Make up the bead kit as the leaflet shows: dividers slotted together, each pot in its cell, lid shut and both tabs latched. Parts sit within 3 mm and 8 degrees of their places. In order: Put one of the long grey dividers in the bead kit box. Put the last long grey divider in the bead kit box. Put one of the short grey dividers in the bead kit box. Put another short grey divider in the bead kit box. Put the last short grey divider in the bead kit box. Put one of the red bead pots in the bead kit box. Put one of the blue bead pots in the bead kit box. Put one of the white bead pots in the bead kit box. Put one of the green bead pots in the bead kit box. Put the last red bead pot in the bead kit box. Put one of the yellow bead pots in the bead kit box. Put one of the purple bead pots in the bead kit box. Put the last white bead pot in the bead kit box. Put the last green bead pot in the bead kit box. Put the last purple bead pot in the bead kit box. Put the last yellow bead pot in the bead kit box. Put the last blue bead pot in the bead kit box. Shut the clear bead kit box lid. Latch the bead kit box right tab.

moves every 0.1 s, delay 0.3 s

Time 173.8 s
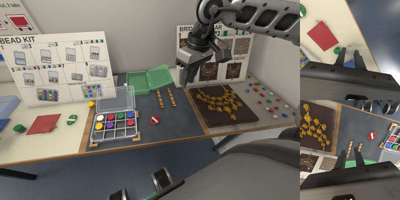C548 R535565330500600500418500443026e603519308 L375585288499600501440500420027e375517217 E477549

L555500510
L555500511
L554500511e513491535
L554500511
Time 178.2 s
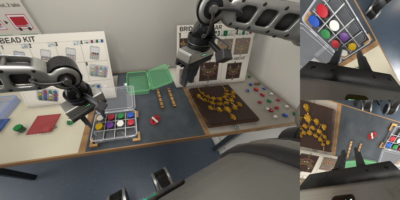C548 R535565330500600500418499443026e603519308 L448591306500600500430500428046e396512263 E477549

L449498498500507501500
L449498499500507500500
L450499498499508500500
L450499498499508501500e492501482
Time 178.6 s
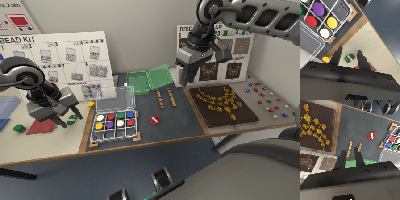C548 R535565330500600500418499443026e603519308 L425591305500600500423500437046e386513249 E477549

L450499498500508501500
L449498498500508500500
L450498498500507500500
L451498499500507501500
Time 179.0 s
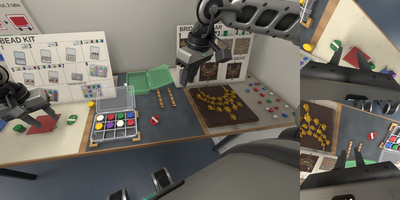C548 R535565330500600500418500443026e603519308 L403590305500600500416500446046e380515239 E477549

L454499499500507501500
L465500499500505500500
L477500499500503500500
L489499499500502501500
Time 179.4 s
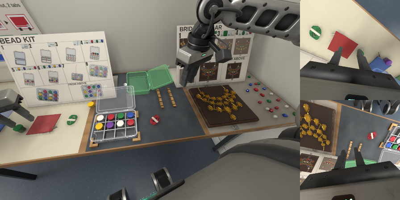C548 R535565330500600500418500443026e603519308 L381589304500600500410500456046e378517234 E477549

L497499500
hold
hold
hold
